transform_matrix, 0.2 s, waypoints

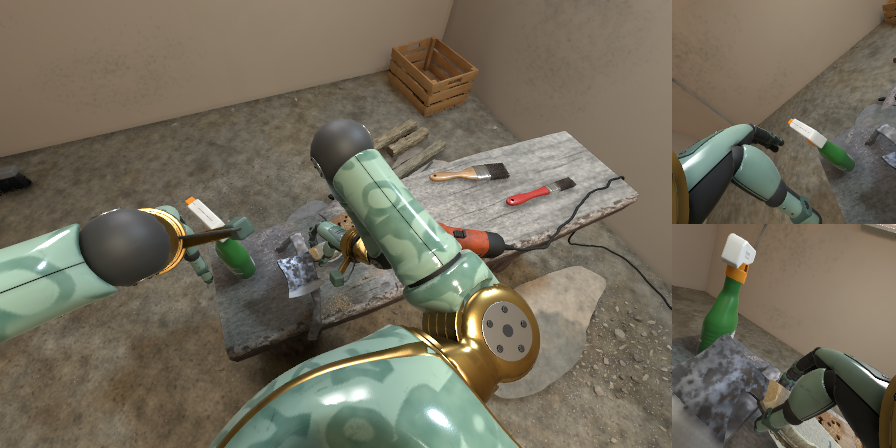R 362 -183 77, 24 33 -91, 97 -16 19, 30, tips 13 6 107, 16 48 102, 7 50 99. L 376 6 285, 0 0 -100, -100 0 0, 81, tips 13 10 103, 18 -89 104, 3 -90 105. Camera 110 -43 649, 41 -32 -85, -61 -79 0
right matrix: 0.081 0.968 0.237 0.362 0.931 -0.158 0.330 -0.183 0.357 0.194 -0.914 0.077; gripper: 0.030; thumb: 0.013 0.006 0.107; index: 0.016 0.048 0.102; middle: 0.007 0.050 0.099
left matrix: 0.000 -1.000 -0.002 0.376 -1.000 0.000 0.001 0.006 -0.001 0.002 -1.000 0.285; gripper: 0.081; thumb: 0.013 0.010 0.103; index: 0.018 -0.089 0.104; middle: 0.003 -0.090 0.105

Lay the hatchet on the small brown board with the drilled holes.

right matrix: 0.082 0.969 0.235 0.365 0.931 -0.158 0.328 -0.185 0.355 0.192 -0.915 0.086; gripper: 0.016; thumb: 0.016 0.046 0.101; index: 0.016 0.032 0.094; middle: 0.004 0.036 0.091
left matrix: 0.000 -1.000 0.000 0.375 -1.000 0.000 0.000 0.006 0.000 0.000 -1.000 0.285
